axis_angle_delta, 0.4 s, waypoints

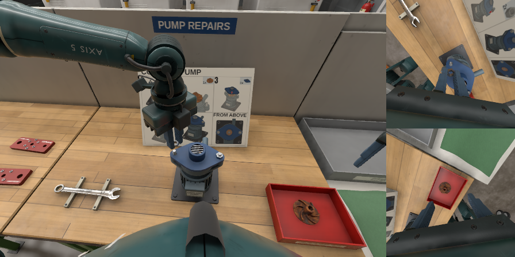R 295 -367 234, -1 0 -100, -80 -60 1, 80. L 388 65 210, -1 0 -100, 72 -69 -1, 16. Base. Head 3 45. Camera 111 4 532, 71 4 -70, 5 -100 0

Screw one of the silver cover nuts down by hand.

right position: 0.0 0.0 0.0; rotation: -0.76 0.32 -0.56 0.1
left position: 0.3 0.4 -2.1; gripper: 0.0
head: 0.0 -0.1
